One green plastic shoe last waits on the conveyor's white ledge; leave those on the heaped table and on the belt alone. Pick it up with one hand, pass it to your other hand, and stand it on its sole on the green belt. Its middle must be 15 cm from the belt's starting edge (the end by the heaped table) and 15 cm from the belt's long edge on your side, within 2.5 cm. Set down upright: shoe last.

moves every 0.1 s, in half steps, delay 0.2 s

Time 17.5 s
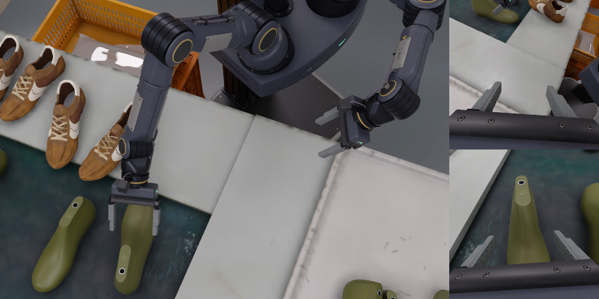C564 R425870375489567426401500514101e461765449 L544830413435576500500500600079e610800484

R502450521
R502464513
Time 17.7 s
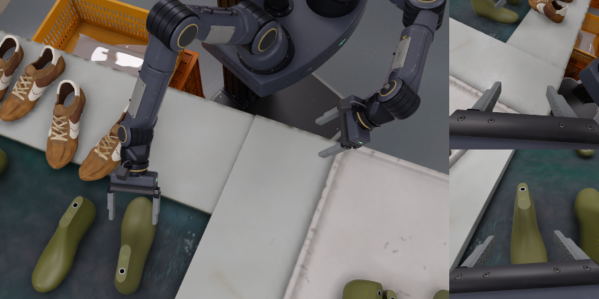C564 R426863378489567426401500514101e464759453 L544830413435576500500500600079e610800484

R501480506
hold
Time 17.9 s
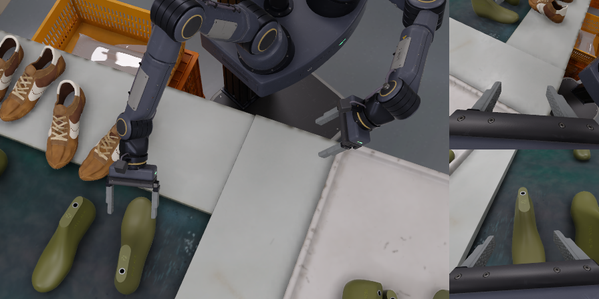C564 R426859379489567426401500514101e466757455 L544830413435576500500500600079e610800484

hold
R501498502
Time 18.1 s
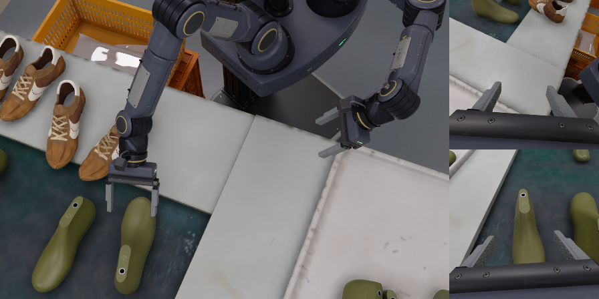C564 R426858379489567426401500514101e466756456 L544830413435576500500500600079e610800484

hold
hold
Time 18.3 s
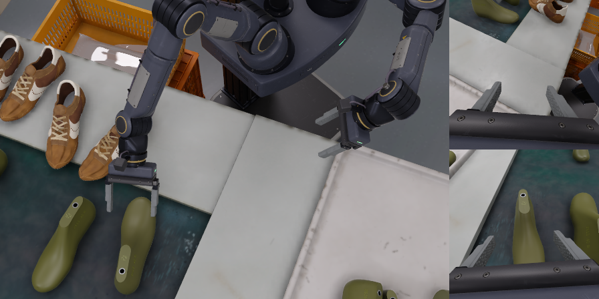C564 R426858379489567426401500514101e466756456 L544830413435576500500500600079e610800484

hold
hold
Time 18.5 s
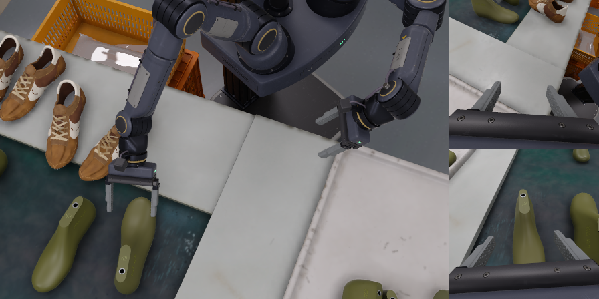C564 R426858379489567426401500514101e466756456 L544830413435576500500500600079e610800484

hold
hold
